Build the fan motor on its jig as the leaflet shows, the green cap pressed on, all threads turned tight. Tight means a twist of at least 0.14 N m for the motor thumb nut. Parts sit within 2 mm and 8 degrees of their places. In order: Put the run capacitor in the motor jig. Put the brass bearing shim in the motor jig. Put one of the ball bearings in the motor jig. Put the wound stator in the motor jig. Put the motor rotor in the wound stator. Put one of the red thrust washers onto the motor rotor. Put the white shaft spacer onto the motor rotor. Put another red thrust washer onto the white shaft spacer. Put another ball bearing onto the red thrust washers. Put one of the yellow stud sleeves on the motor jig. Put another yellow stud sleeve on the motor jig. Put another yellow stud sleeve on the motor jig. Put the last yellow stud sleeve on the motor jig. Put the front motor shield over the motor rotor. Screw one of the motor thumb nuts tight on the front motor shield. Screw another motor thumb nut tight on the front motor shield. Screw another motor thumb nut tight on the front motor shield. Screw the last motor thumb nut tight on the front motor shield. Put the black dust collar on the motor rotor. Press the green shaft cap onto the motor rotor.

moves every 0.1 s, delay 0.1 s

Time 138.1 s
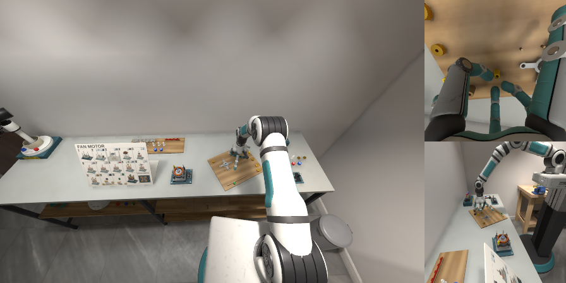C550 R547730409500600500417500555021t500481633i613464629m511515632r489515632l387463629e549592339

hold
R499507498
R498515497
R498515498
R500509499
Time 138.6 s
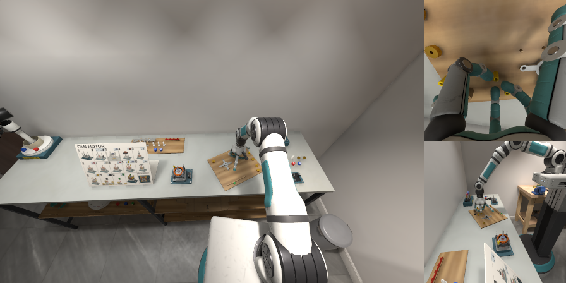C550 R547733408500600500417500555021t500481633i613464629m511515632r489515632l387463629e549595339

R501504499
R501500499
hold
hold
Rt500502500m499499500r501499500
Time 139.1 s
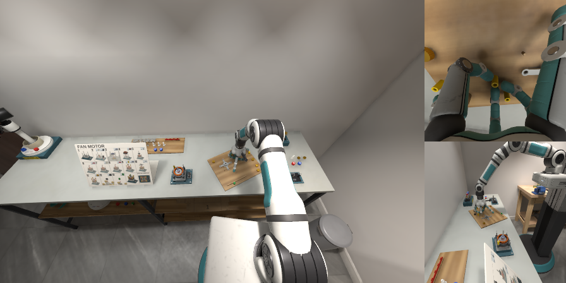C550 R547736408500600500417500555021t500481633i613464629m511515632r489515632l387463629e549597340

Rt500505500m497497500r503497500
R501500499
Rt500505500m497496500r503496500
Rt500505500m497496500r503496500
Rt500505500m497496500r503496500
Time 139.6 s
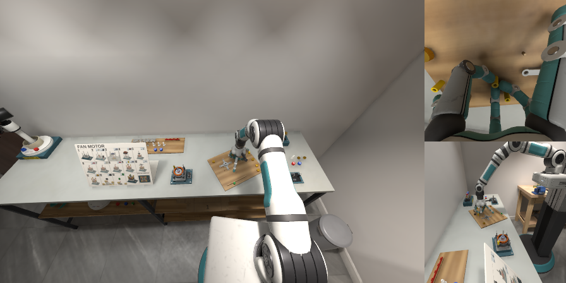C550 R547736408500600500417500555010t500487633i613464629m508511633r492511632l387463629e549597340

Rt500501500m497496500r501498500
Rt500501498i499500501m499499498r501499498l501500501
R500498499t500504496i496501504m498498497r502497497l503501503
R500496499t500506495i494502505m498497496r503496496l506502505
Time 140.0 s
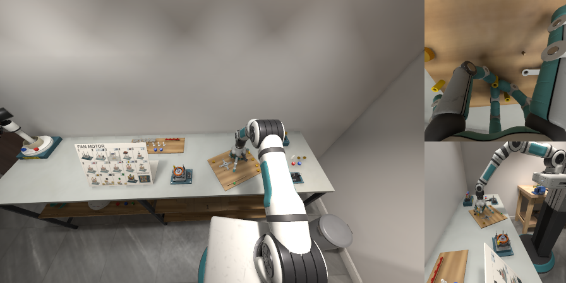C550 R547736408500600500417500555008t500488633i613464629m507510633r493510633l388463629e549597340

R500489499i494502505l506502505
R497483497i494502505m498496497l506502505
R484479492i494502505l506502505
R470478486i494502505l506502505
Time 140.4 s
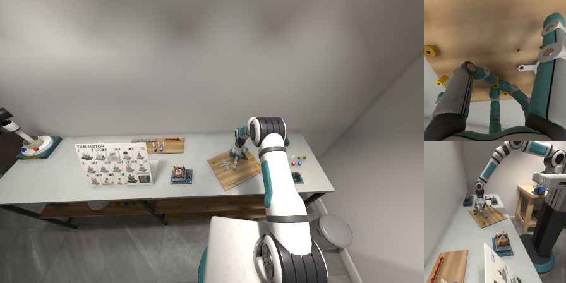C550 R545731408500600500417500555007t500489632i606466635m507510632r493510632l394465635e548594339

R459479482i494502504l506502504
R455483480i494502504m497497497l506502504
R453486480l506502504
R453486480i495502503l507502504
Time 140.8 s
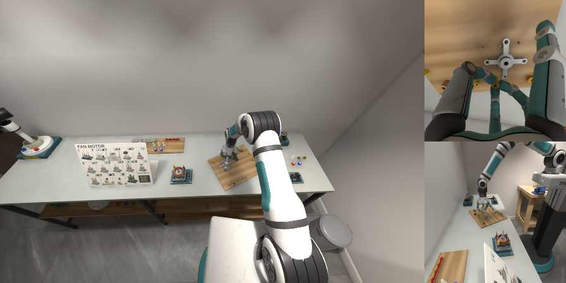C550 R527723400500600501417500555007t500489632i599468640m507510632r493509632l401468640e540584335

R454485480
R454485480
R453486480i497501502r503497497l504501502
R453486480
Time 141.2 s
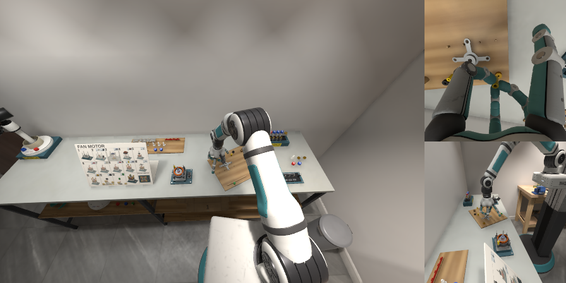C550 R506717392500600501417500555007t500489632i595470643m507510632r493509632l407470643e529578329

R454486479t500504497i497501501l504501502
R454485480i499500500
R454486480
R453486480i498500501
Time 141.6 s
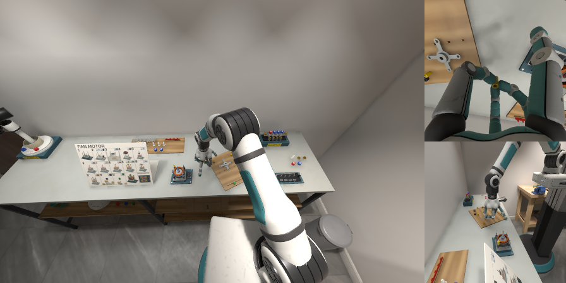C550 R486712383500600500417500555007t500489632i592470644m507510632r493509632l411471645e519574322

R453485480
R454485480
R454486480
R453486480
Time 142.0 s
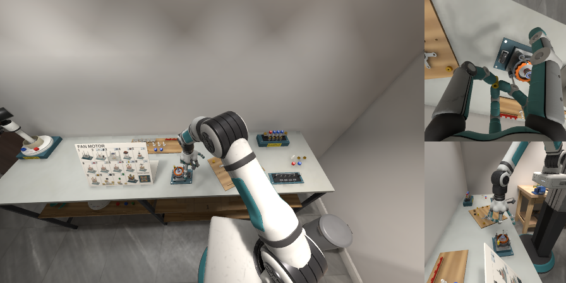C550 R465706375500600500417500555007t500489632i590471645m507510632r493509632l411471645e509572316

R453486479
R455489480
R461500483
R470511486
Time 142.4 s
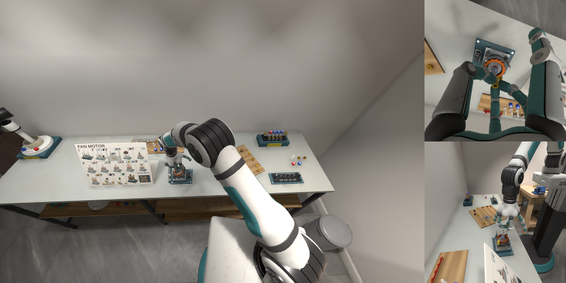C550 R445701367500600500417500555007t500489632i590471645m507510632r493509632l411471645e501573310

R484516492
R495514497
R501507499
hold
